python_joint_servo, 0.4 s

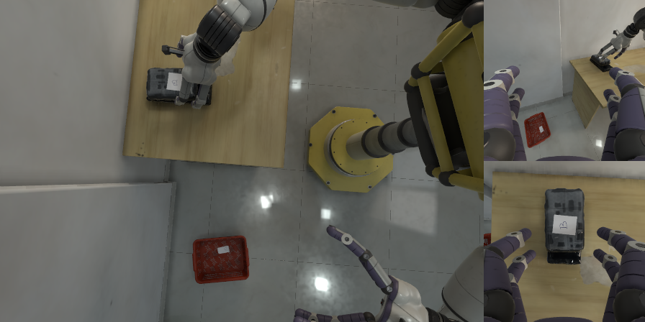R joints 75 36 -56 94 -125 103 -34, 875 -350 845, 40 -9 -91, -22 -98 0, 151, tips 29 -88 234, 29 88 235, -29 88 235, -29 -88 235. L joints 31 50 8 143 -110 76 -71, 619 325 1080, 79 -54 -30, -57 -82 -2, 202, tips 29 117 235, 29 -117 234, -29 -117 234, -29 117 234. Torso joints 445. Camera 769 45 1769, -2 -7 -100, -98 21 1
right.servo_j([1.305, 0.632, -0.977, 1.637, -2.174, 1.790, -0.587])
right.gripper.move(0.151)
right.move_thumb(0.029, -0.088, 0.234)
right.move_index(0.029, 0.088, 0.235)
right.move_middle(-0.029, 0.088, 0.235)
right.move_ring(-0.029, -0.088, 0.235)
left.servo_j([0.536, 0.878, 0.139, 2.498, -1.921, 1.324, -1.238])
left.gripper.move(0.202)
left.move_thumb(0.029, 0.117, 0.235)
left.move_index(0.029, -0.117, 0.234)
left.move_middle(-0.029, -0.117, 0.234)
left.move_ring(-0.029, 0.117, 0.234)
torso.move(0.445)

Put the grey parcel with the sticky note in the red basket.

right.servo_j([1.259, 0.633, -1.006, 1.600, -2.207, 1.704, -0.599])
right.gripper.move(0.123)
right.move_thumb(0.029, -0.075, 0.234)
right.move_index(0.029, 0.071, 0.235)
right.move_middle(-0.029, 0.071, 0.235)
right.move_ring(-0.029, -0.071, 0.234)
